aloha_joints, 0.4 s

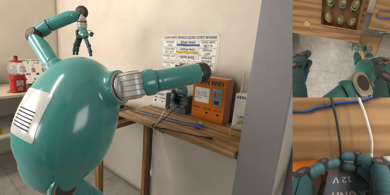R joints 117 61 -83 84 99 -82 -37, 598 -180 865, 4 4 -100, 9 100 4, 3, tips 0 -11 129, 12 8 130, -12 10 131. L joints 62 131 11 109 -35 115 -49, 274 333 1167, 0 0 -100, 0 -100 0, 126, tips 0 75 145, 12 -74 147, -12 -74 147. Torso joints 367. Base. Camera -534 -771 1209, 78 59 -22, 61 -79 4
[1.080, 2.290, 0.195, 1.899, -0.612, 2.002, -0.850, 1.00, 0.000, 0.075, 0.145, 0.012, -0.074, 0.147, -0.012, -0.074, 0.147, 2.046, 1.062, -1.452, 1.463, 1.734, -1.438, -0.637, 0.02, 0.000, -0.011, 0.129, 0.012, 0.008, 0.130, -0.012, 0.010, 0.131, 0.367, 0.000, 0.000, 0.000]

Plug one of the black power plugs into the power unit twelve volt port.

[1.062, 2.295, 0.200, 1.893, -0.615, 1.995, -0.858, 1.00, 0.000, 0.075, 0.145, 0.012, -0.074, 0.147, -0.012, -0.074, 0.147, 2.044, 1.032, -1.448, 1.381, 1.732, -1.446, -0.685, 0.00, 0.000, 0.012, 0.110, 0.012, -0.010, 0.117, -0.012, -0.011, 0.117, 0.367, 0.000, 0.000, 0.000]
